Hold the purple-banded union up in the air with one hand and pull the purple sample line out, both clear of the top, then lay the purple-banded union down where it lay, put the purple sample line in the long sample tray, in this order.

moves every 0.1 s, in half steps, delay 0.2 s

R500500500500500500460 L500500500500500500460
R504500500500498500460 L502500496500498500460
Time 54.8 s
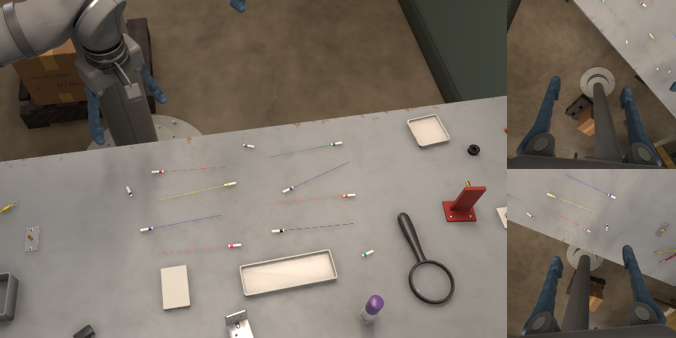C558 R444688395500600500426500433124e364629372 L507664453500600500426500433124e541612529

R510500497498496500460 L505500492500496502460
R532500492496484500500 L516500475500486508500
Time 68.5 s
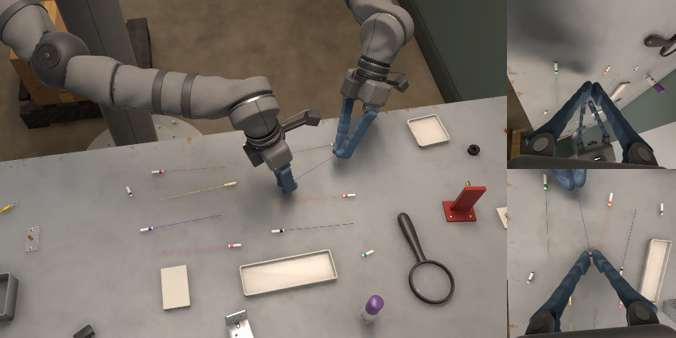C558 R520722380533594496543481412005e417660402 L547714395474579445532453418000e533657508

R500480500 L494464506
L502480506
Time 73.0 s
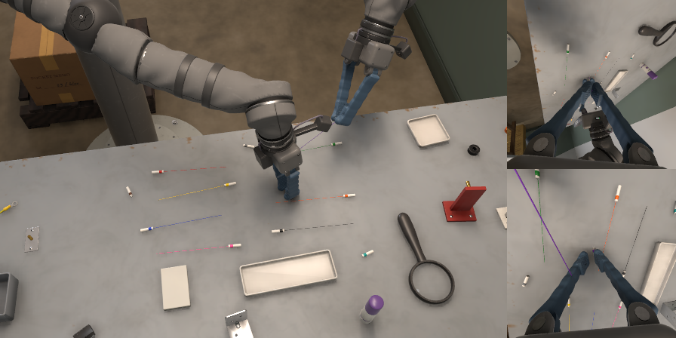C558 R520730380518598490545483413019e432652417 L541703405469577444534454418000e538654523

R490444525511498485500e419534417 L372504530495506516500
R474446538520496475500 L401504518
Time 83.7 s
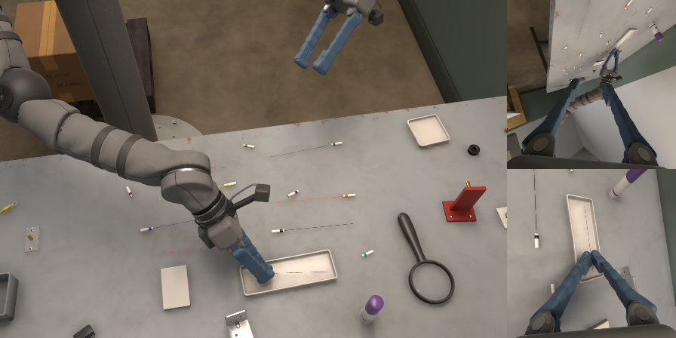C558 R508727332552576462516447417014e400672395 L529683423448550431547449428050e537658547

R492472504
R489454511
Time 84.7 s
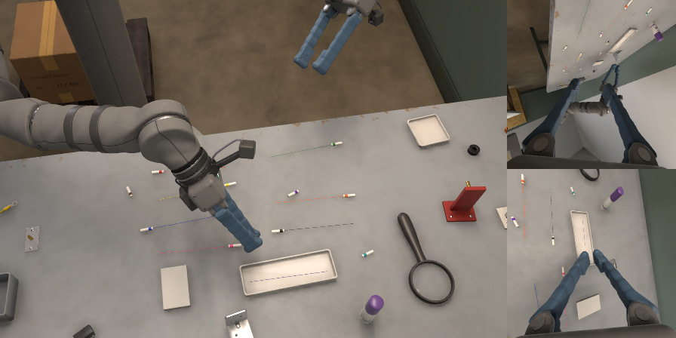C558 R501702342553576461516446417012e388671389 L529683423448550431547449428050e537658547

hold
R496486506
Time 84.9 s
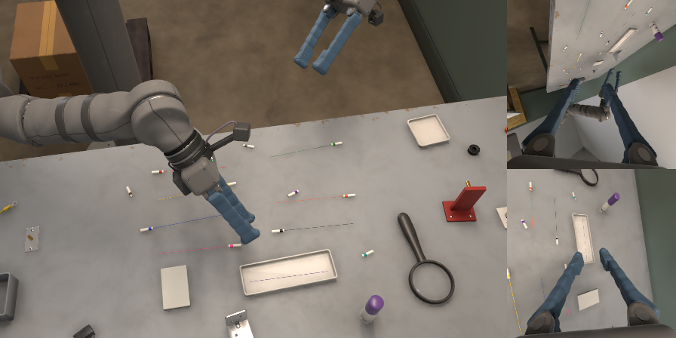C558 R499696344552576461516447417048e387670387 L529683423448550431547449428050e537658547

hold
hold
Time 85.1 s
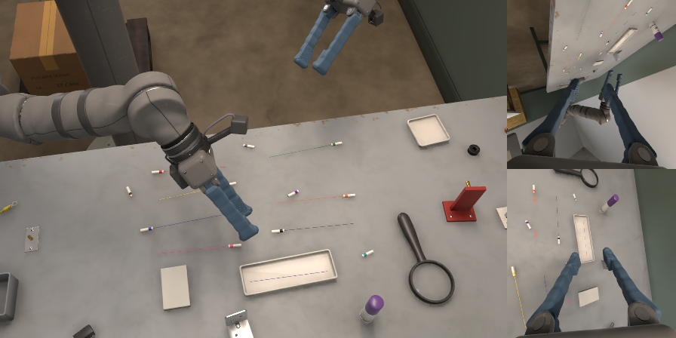C558 R499695345552576462516447417050e387669387 L529683423448550431547449428050e537658547

hold
hold
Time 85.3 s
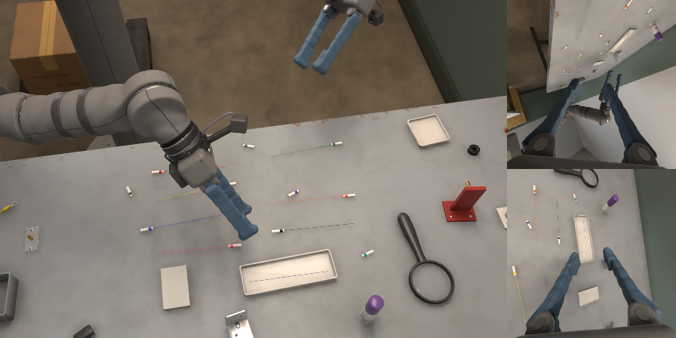C558 R499695345552576462516447417050e387669387 L529683423448550431547449428050e537658547

hold
hold
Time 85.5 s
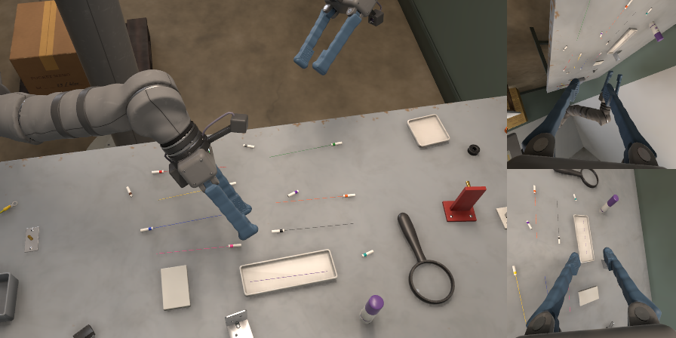C558 R499695345552576462516447417050e387669387 L529683423448550431547449428050e537658547

hold
hold
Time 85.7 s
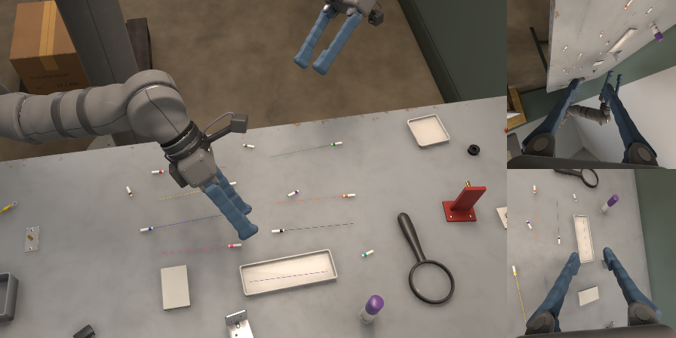C558 R499695345552576462516447417050e387669387 L529683423448550431547449428050e537658547

hold
hold
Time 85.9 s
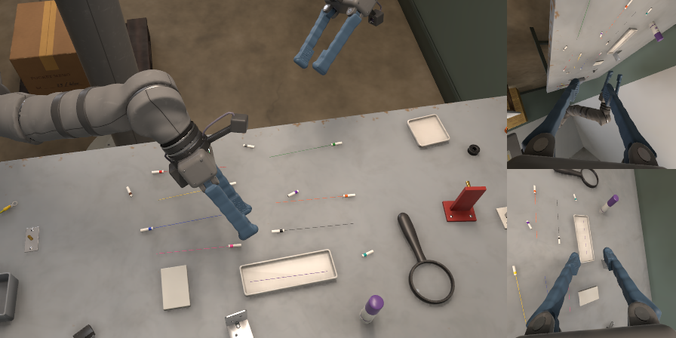C558 R499695345552576462516447417050e387669387 L529683423448550431547449428050e537658547

hold
hold
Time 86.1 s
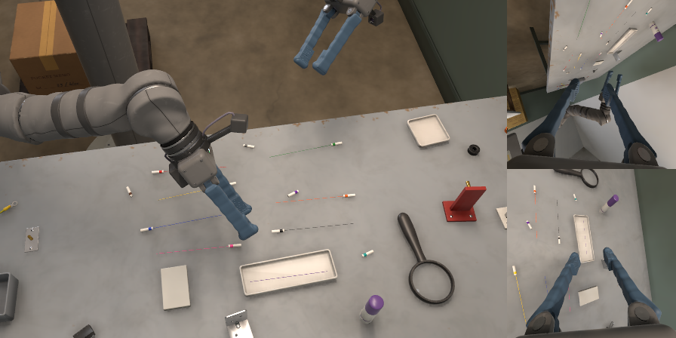C558 R499695345552576462516447417050e387669387 L529683423448550431547449428050e537658547

done
